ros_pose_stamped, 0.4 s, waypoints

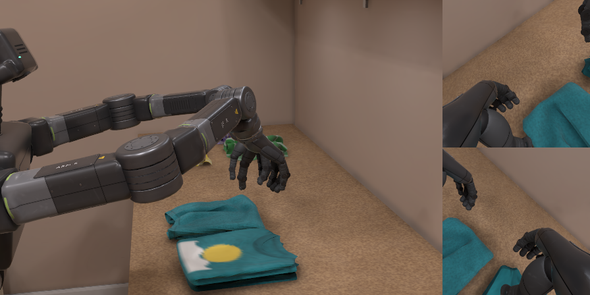R 630 -23 148, -19 13 -97, 96 22 -15, 59, tips 15 10 124, 21 84 125, 4 84 125, -13 85 122, -28 86 110. L 653 174 98, -24 -16 -96, -95 22 21, 59, tips 15 -10 125, 21 -84 126, 4 -84 126, -13 -84 122, -28 -87 110. Base. Camera 318 -1195 576, 19 95 -27, 98 -20 -4
right_pose: {position: {x: 0.6302, y: -0.0226, z: 0.1484}, orientation: {x: -0.623, y: -0.774, z: 0.008, w: 0.114}}
right_gripper: {position: 0.0591}
right_thumb: {thumb_x: 0.0148, thumb_y: 0.0097, thumb_z: 0.1242}
right_index: {index_x: 0.0211, index_y: 0.0837, index_z: 0.1252}
right_middle: {middle_x: 0.0037, middle_y: 0.0838, middle_z: 0.1251}
right_ring: {ring_x: -0.0127, ring_y: 0.0850, ring_z: 0.1217}
right_little: {little_x: -0.0279, little_y: 0.0864, little_z: 0.1096}
left_pose: {position: {x: 0.6535, y: 0.1740, z: 0.0980}, orientation: {x: 0.623, y: -0.769, z: -0.017, w: 0.145}}
left_gripper: {position: 0.0589}
left_thumb: {thumb_x: 0.0148, thumb_y: -0.0099, thumb_z: 0.1246}
left_index: {index_x: 0.0214, index_y: -0.0838, index_z: 0.1256}
left_middle: {middle_x: 0.0037, middle_y: -0.0839, middle_z: 0.1257}
left_ring: {ring_x: -0.0127, ring_y: -0.0843, ring_z: 0.1215}
left_little: {little_x: -0.0279, little_y: -0.0870, little_z: 0.1096}
base: {forward: 0.0000, left: 0.0000, turn_left: 0.000}

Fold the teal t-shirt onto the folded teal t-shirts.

right_pose: {position: {x: 0.6500, y: 0.0369, z: 0.1029}, orientation: {x: -0.624, y: -0.768, z: 0.021, w: 0.144}}
right_gripper: {position: 0.0585}
right_thumb: {thumb_x: 0.0148, thumb_y: 0.0101, thumb_z: 0.1242}
right_index: {index_x: 0.0210, index_y: 0.0833, index_z: 0.1252}
right_middle: {middle_x: 0.0037, middle_y: 0.0834, middle_z: 0.1252}
right_ring: {ring_x: -0.0126, ring_y: 0.0847, ring_z: 0.1217}
right_little: {little_x: -0.0277, little_y: 0.0860, little_z: 0.1096}
left_pose: {position: {x: 0.6524, y: 0.1660, z: 0.0801}, orientation: {x: 0.623, y: -0.767, z: -0.025, w: 0.152}}
left_gripper: {position: 0.0592}
left_thumb: {thumb_x: 0.0148, thumb_y: -0.0101, thumb_z: 0.1246}
left_index: {index_x: 0.0214, index_y: -0.0836, index_z: 0.1257}
left_middle: {middle_x: 0.0037, middle_y: -0.0837, middle_z: 0.1258}
left_ring: {ring_x: -0.0127, ring_y: -0.0845, ring_z: 0.1215}
left_little: {little_x: -0.0278, little_y: -0.0865, little_z: 0.1097}
base: {forward: 0.0000, left: -0.0001, turn_left: 0.000}
